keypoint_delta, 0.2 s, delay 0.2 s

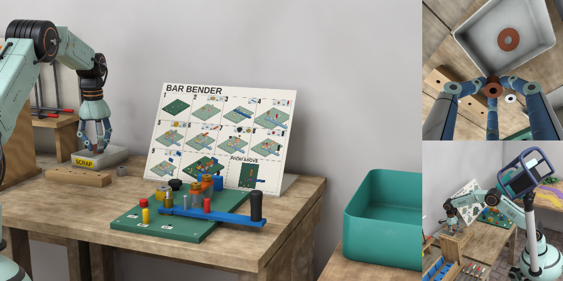R -360 508 1825, 1 100 -1, 99 -1 -11, 25, tips 0 -20 146, 19 11 146, -18 10 146. Base. Camera 570, -1 26 96, 100 2 0

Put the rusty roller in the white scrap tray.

R467505548515500497486500504t500518491i478488488m520486488 B500500500
